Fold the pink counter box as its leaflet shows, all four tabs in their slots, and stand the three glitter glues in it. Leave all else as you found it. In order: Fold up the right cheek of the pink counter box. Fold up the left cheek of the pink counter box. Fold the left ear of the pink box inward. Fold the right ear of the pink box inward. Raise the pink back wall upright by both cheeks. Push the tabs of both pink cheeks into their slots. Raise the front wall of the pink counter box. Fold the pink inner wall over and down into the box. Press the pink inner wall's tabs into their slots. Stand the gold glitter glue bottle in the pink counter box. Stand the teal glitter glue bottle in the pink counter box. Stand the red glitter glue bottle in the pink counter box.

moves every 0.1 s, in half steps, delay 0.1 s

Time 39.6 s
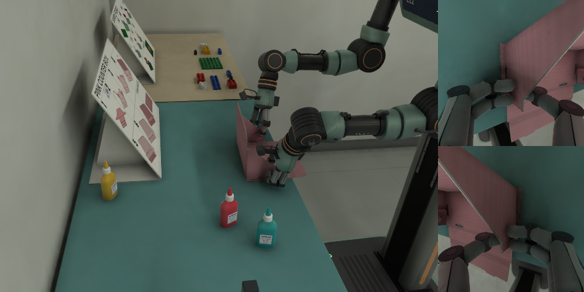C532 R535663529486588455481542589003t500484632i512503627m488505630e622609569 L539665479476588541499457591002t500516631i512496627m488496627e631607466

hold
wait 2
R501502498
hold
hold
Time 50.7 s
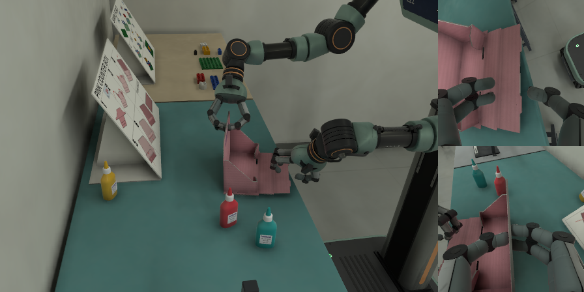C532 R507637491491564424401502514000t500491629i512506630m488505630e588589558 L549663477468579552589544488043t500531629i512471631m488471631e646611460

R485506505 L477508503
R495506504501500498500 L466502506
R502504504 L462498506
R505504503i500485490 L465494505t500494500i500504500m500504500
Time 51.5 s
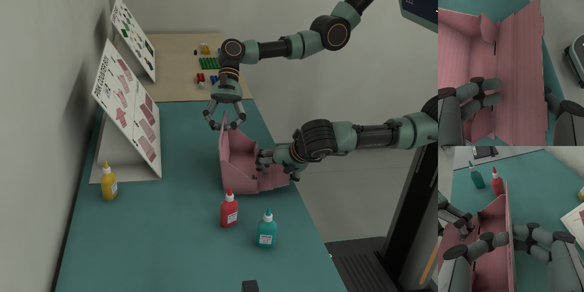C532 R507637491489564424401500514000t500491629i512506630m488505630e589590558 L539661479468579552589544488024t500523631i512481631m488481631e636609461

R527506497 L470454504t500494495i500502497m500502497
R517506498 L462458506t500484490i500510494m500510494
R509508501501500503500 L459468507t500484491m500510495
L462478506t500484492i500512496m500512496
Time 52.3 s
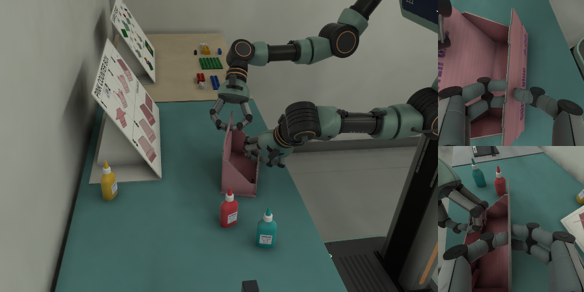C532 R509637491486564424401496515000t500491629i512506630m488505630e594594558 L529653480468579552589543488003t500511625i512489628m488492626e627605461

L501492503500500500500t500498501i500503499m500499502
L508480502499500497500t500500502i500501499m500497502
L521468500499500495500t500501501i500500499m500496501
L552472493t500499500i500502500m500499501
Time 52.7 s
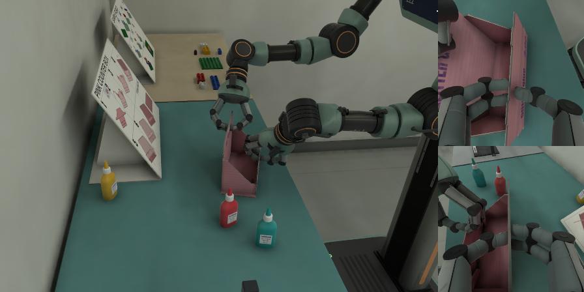C532 R509637491486564424401496515000t500491629i512506630m488505630e594594557 L531649480470580552590542488005t500512628i512490628m488490629e627605462

L583488488t500504502i500495502m500495502
L596508486501502498500t500505502i500495502
L590522487t500504502
L578544489
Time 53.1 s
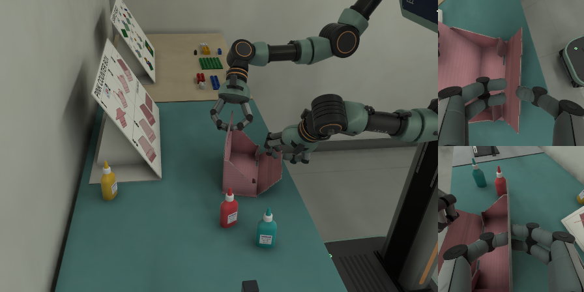C532 R510637491486564424401496515000t500491629i512506630m488505630e594594557 L549650477471581552590541487013t500516629i512486630m488486630e644610460

L557558493
L530566496
L507564500
L482544503499500497500
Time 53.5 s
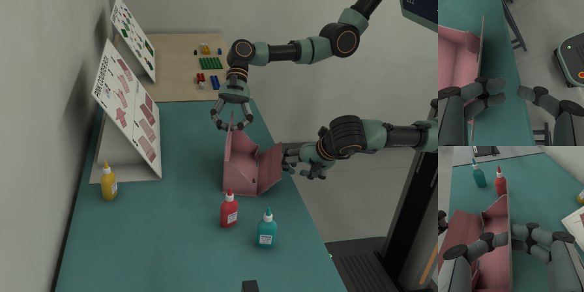C532 R510637491486564424401496515000t500491629i512506630m488505630e594594557 L556663476471580552590541487014t500517630i512485630m488485630e651611459

L464520507
L454500508
L454488508t500501499i500498500m500497500
L455476506
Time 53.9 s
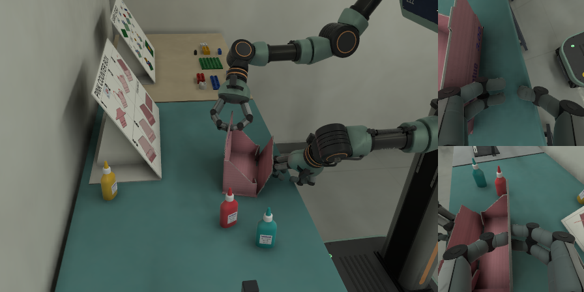C532 R510637491486564424401496515000t500491629i512506630m488505630e594594557 L548665477472581552591540487015t500517630i512485630m488485630e642610460

Rt500515490m500486490 L457468507t500503500i500496500m500495500
L459464507t500503500m500494500
L459468507t500504500i500496500m500493500
L459474507t500504500i500496500m500493500
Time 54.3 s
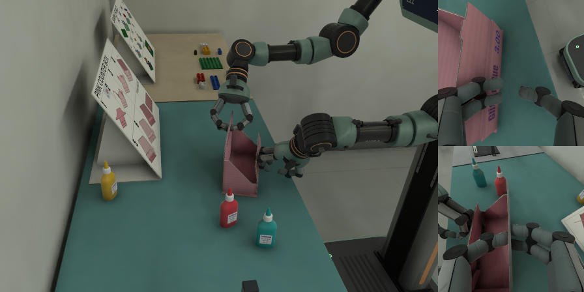C532 R509637491486564424401496515000t500491629i512506630m488505630e594594558 L539659479472581552591539487021t500520629i512481630m488483629e634608461

L457480507498500499500m500490502
L458492506493498496500t500503500i500497500m500487503
L462506506488496493500m500487503
L471518506485494489500t500502500m500489503
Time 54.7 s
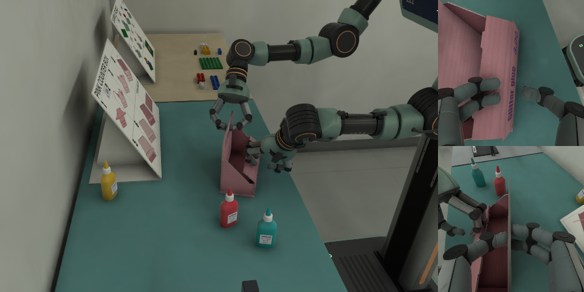C532 R509637491486564424401496515000t500491629i512506630m488505630e594594558 L531657480473584548592537487029t500524629i512477630m488479628e625605463

L475524504484496484500i500499500
L485528503484496479500m500490505
L492530502482496478500m500493505
L503530502482496478500
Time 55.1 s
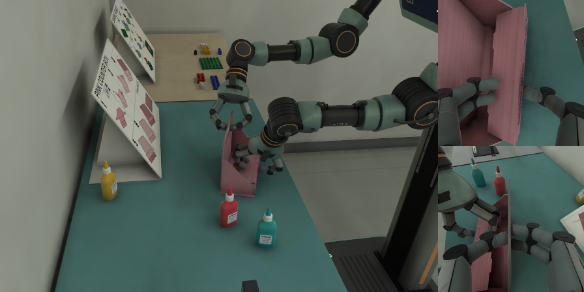C532 R509637491486564424401496515000t500491629i512506630m488505630e594594558 L527662480482591537596524487035t500525629i512476630m488469631e616600466

L510526499481498480500m500500502
R507510500 L513526498480498482500t500499500i500501500m500497501
R507512500 L515528497479498481500t500496499i500503501m500502499
L513526498478498483500m500503498
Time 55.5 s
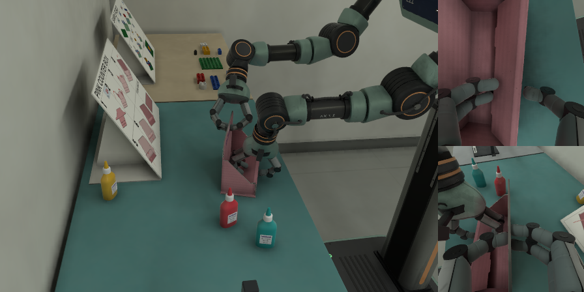C532 R509637491486563424401496515000t500491629i512506630m488505630e594594557 L528666480494597524599510486035t500524629i512476629m488467633e610596469

L506516497478500485500
L505510499485500489500
L504506498493500492500
L504506498i500502500
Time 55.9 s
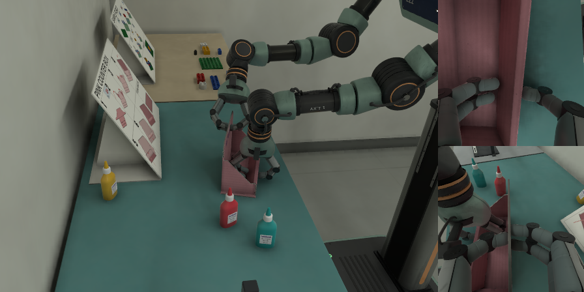C532 R510637491486564424401496515000t500491629i512506630m488505630e594594557 L528668480501599514599501486031t500522628i512477630m488470631e605591472

R506512501 L501504498
L504504498501500503500
L506502497501500505500t500499500
L506502497500500507500m500501500
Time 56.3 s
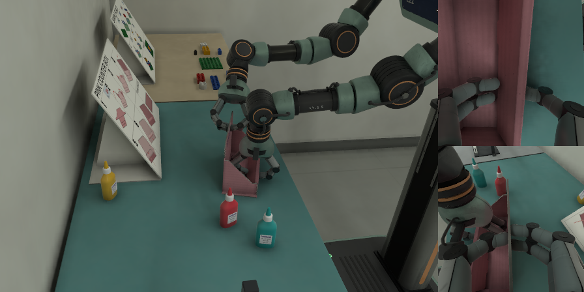C532 R510637491486564424401496515000t500491629i512506630m488505630e594594557 L528668480499599515599503486031t500522628i512477630m488470631e606592472

L509502496500500507500i500503500m500501499
L509502496500500507500
L509502496501500505500
L511502497501500505500
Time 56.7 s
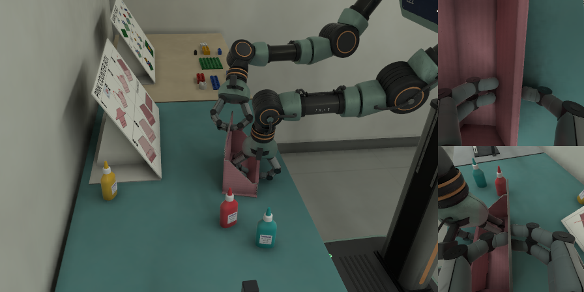C532 R510637491486564424401496515000t500491629i512506630m488505630e594594557 L528668480494599515599508486030t500521628i512475631m488471630e610595473

L511502497500500507500
L511502497501500505500
L511502497
L511502497502500501500
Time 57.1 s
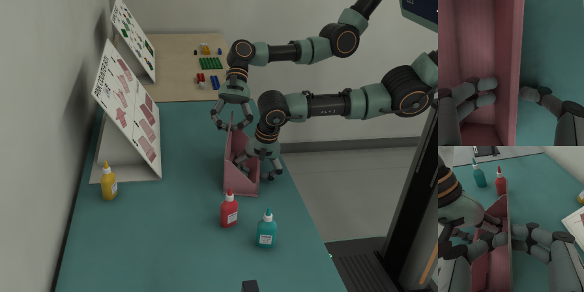C532 R510637491486564424401496514000t500491629i512506630m488505630e594594557 L529667479490598516598512486031t500521628i512474632m488471630e614598473

L511502497503500502500t500499500i500507498
hold
hold
Lt500499499m500501500
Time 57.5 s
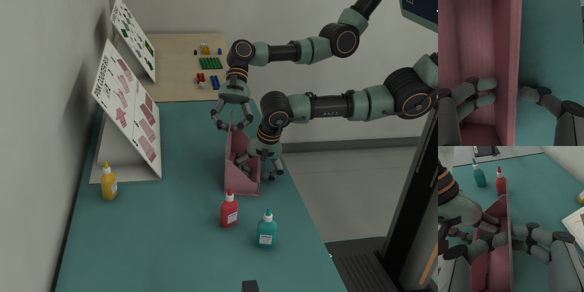C532 R510637491486564424401496514000t500491629i512506630m488505630e594594557 L530667480489598517598513487030t500520628i512474632m488471630e615599473

Lt500499499i500508497
Lt500498499m500502500
Li500509496
Lt500498499m500503499
Lt500498499i500510496
Lt500498499m500503499
Lt500498499i500510496m500503499
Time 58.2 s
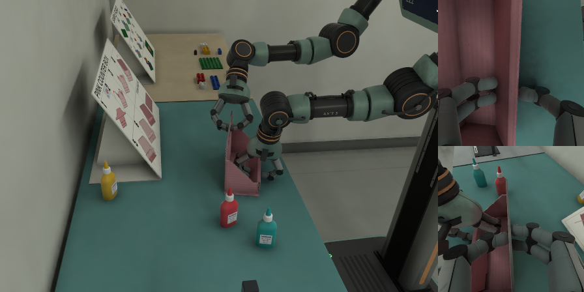C532 R510637491486564424401496514000t500491629i512506630m488505630e594594557 L530667480489598517598513487026t500518627i512475631m488473629e615598473

Lt500497499i500510496m500503499
L506502497m500503499
Li500511496m500504499
Lt500497500
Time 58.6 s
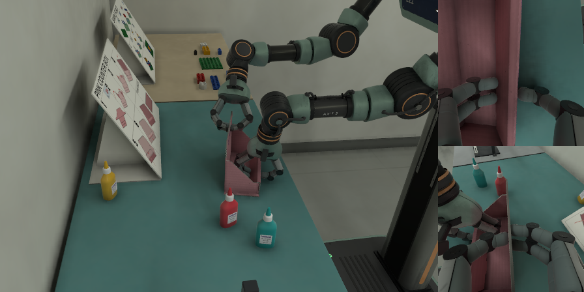C532 R510637491487564424401496514000t500491629i512506630m488505630e594594557 L530668480489598517598513487025t500517626i512475631m488474629e615598473

Lt500496499i500512495m500505498
Lt500495499i500512495
Lt500495498i500513494m500505498
Lt500494498m500506498
